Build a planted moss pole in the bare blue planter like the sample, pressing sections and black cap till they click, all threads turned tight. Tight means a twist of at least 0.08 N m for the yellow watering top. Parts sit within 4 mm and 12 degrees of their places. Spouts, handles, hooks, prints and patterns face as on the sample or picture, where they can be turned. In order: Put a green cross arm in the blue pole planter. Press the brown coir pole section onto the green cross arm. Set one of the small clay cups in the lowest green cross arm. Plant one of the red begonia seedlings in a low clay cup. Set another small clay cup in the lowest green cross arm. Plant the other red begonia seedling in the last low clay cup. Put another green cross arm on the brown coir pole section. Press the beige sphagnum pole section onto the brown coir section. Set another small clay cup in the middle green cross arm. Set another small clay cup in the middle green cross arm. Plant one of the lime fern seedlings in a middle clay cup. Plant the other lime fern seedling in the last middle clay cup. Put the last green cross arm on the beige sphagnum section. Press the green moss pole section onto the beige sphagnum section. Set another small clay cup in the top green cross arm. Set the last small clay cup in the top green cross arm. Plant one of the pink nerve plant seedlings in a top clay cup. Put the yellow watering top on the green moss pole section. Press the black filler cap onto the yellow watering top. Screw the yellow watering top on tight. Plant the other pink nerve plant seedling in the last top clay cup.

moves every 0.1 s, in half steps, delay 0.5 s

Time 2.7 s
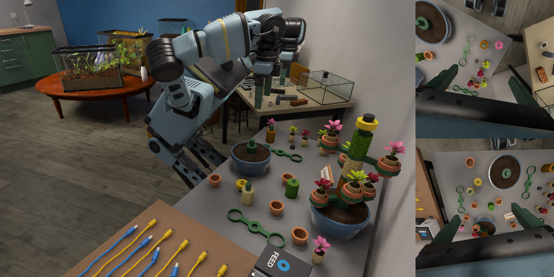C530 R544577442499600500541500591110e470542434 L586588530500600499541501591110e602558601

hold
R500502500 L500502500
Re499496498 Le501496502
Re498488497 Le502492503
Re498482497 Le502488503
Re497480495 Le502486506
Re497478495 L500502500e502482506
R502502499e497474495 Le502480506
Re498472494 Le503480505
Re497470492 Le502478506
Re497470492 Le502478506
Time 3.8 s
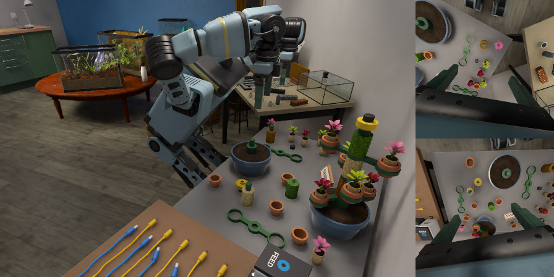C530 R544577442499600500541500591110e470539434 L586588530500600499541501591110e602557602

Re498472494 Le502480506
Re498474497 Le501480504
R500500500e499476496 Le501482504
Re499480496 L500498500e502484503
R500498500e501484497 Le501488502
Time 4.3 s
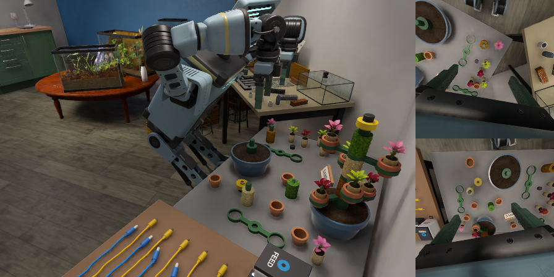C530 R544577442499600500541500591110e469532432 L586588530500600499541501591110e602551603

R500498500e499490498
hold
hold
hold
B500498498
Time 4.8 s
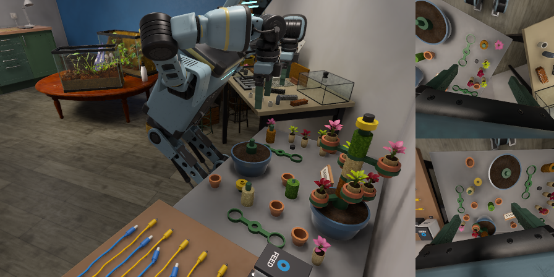C530 R544577442499600500541500591110e468525431 L586588530500600499541501591110e603546604

B499492493
B497485486
B496478480
B495473475
B494469472
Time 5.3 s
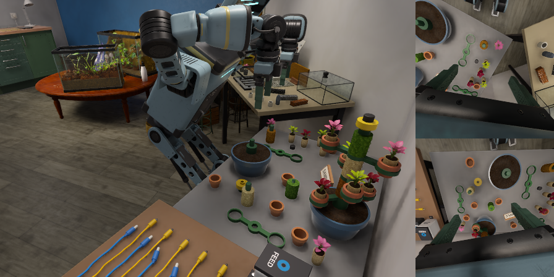C530 R544577442499600500541500591110e468524430 L586588530500600499541501591110e603545604

B494467470
B494467470
B494468471
B494471473
B495476477
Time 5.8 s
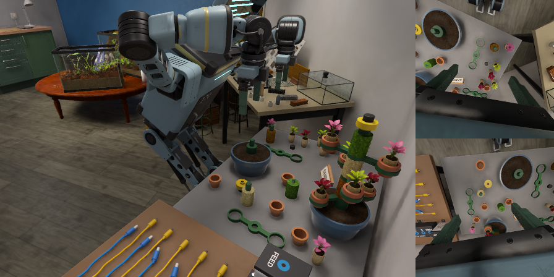C530 R532577432499600500546500589110e456524424 L579588516500600499546501589110e600545590

B497481482
L502500503 B498488489
B499495495
hold
hold
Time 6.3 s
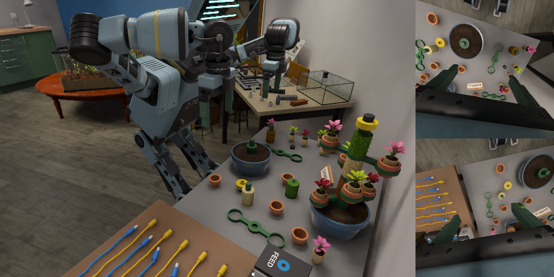C530 R505577411499600500556500583110e430524414 L561588490500600500556500583110e592545563

hold
hold
hold
hold
hold
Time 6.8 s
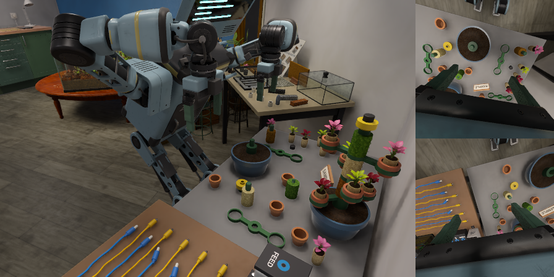C530 R499577407499600500559500581110e421524411 L557588484500600499559501581110e589545554

hold
R498500497500502500500
R493498490501504497500
R489494484501506497500
R482492478501508494500e477508501
R478492472501512494500e470510502
R472494466502514492500e464516501
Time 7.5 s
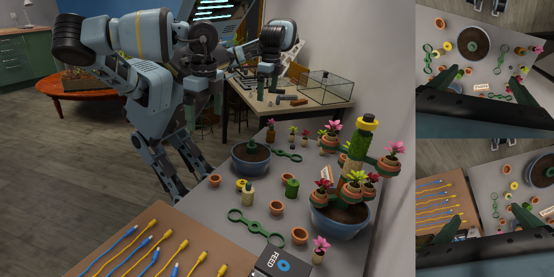C530 R499577407499600500559500581110e422524411 L557588484500600499559501581110e589545554

R468494461502516492500e460522501
R463496457503518491500e458528500
R458500456505520489500e454534497
R455504456506520488500e452540497
R455508456508520487500e454544497
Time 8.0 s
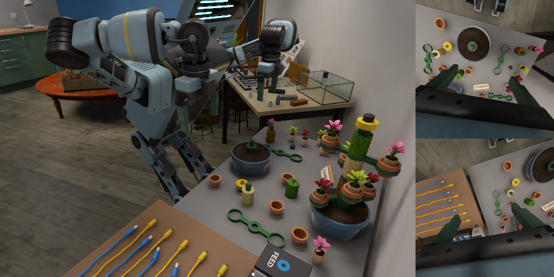C530 R495576402503600501564498577110e417526411 L557588484500600499559501581110e589545554

R458514456509520489500e458550495
R459522458511518488500e461556493
R463530460514518488500e465560492
R469536466514516488500
R478542469514512488500
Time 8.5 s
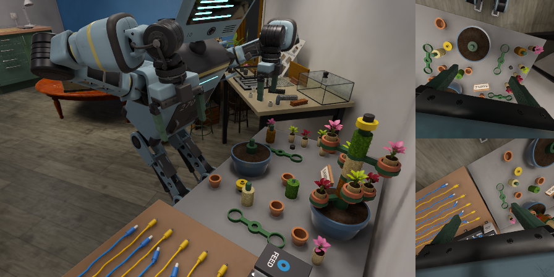C530 R486575392512599503574489566110e404535410 L557588484500600499559501581110e589545554

R489546474516510489500
R499550481518508490500e499572481
R511552485516504491500e511572478
R525552490516500491500e521570474
R535550498515498494500e531566474
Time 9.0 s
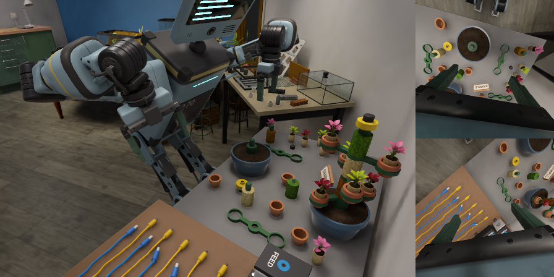C530 R474582380526596511583471548110e394551408 L557588484500600499559501581110e589545554

R546544503512496496500e541560472
R553542507512492499500e548550471
R561534511509490499500e558542472
R566526515507488500500e562534474
R569522518506488501500e562522477
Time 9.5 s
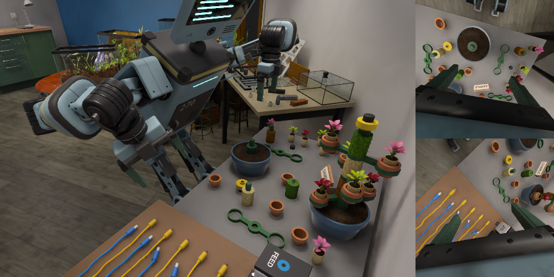C530 R475595374536590524582457538110e395571403 L557588484500600499559501581110e589545554

R569512518502486503500e567512478
R566508522498486504500e567510481
R564502522496486505500e560498485
R559500522496486505500e561494487
R555494520493488505500e558488489
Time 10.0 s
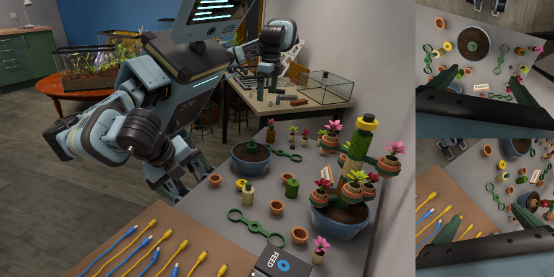C530 R490606377536586536578451539110e409584396 L557588484500600499559501581110e589545554

R550494519492490506500e555486491
R543490516492490506500e547482494
R537490515493490505500e539484497
R532490514493492505500e533484499
R525492512493494505500e529486500
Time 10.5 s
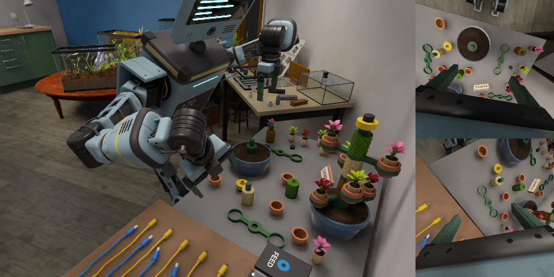C530 R506607382528587540575454548110e427585391 L557588484500600499559501581110e589545554

R520492508492496503500e526488499
R516492506494496502500e517490500
R511496505e512488499
R506498501e504492499
R500500500500500500500e504500499
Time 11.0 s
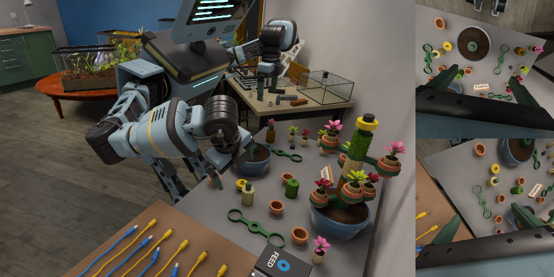C530 R519605387519591536571462559110e440581389 L557588484500600499559501581110e589545554

hold
hold
hold
R509516503498500501500 L508506519500494500500
R520538508495498503500 L516514537500488500500
